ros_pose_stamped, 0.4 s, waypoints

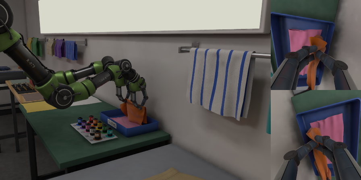R 732 -155 125, 14 -2 -99, -98 14 -14, 0, tips 0 -5 146, 12 5 147, -12 5 147. L 733 6 124, 15 0 -99, 99 3 15, 0, tips 0 6 146, 12 -5 147, -12 -6 148. Base. Camera 22 -1211 487, 53 82 -21, 84 -54 0
right_pose: {position: {x: 0.7324, y: -0.1552, z: 0.1246}, orientation: {x: -0.655, y: 0.752, z: -0.056, w: 0.046}}
right_gripper: {position: 0.0000}
right_thumb: {thumb_x: 0.0000, thumb_y: -0.0054, thumb_z: 0.1458}
right_index: {index_x: 0.0115, index_y: 0.0053, index_z: 0.1471}
right_middle: {middle_x: -0.0115, middle_y: 0.0045, middle_z: 0.1474}
left_pose: {position: {x: 0.7333, y: 0.0055, z: 0.1240}, orientation: {x: 0.694, y: 0.717, z: 0.053, w: 0.051}}
left_gripper: {position: 0.0000}
left_thumb: {thumb_x: 0.0000, thumb_y: 0.0056, thumb_z: 0.1463}
left_index: {index_x: 0.0115, index_y: -0.0049, index_z: 0.1469}
left_middle: {middle_x: -0.0115, middle_y: -0.0055, middle_z: 0.1477}
base: {forward: 0.0000, left: 0.0000, turn_left: 0.000}

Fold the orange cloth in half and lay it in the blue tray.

right_pose: {position: {x: 0.7363, y: -0.1550, z: 0.1187}, orientation: {x: -0.655, y: 0.753, z: -0.053, w: 0.046}}
right_gripper: {position: 0.0006}
right_thumb: {thumb_x: 0.0000, thumb_y: 0.0206, thumb_z: 0.1295}
right_index: {index_x: 0.0115, index_y: -0.0163, index_z: 0.1354}
right_middle: {middle_x: -0.0115, middle_y: -0.0176, middle_z: 0.1349}
left_pose: {position: {x: 0.7370, y: 0.0058, z: 0.1183}, orientation: {x: 0.693, y: 0.717, z: 0.053, w: 0.051}}
left_thumb: {thumb_x: 0.0000, thumb_y: -0.0224, thumb_z: 0.1290}
left_index: {index_x: 0.0115, index_y: 0.0153, index_z: 0.1356}
left_middle: {middle_x: -0.0115, middle_y: 0.0172, middle_z: 0.1349}
base: {forward: 0.0000, left: -0.0001, turn_left: 0.000}
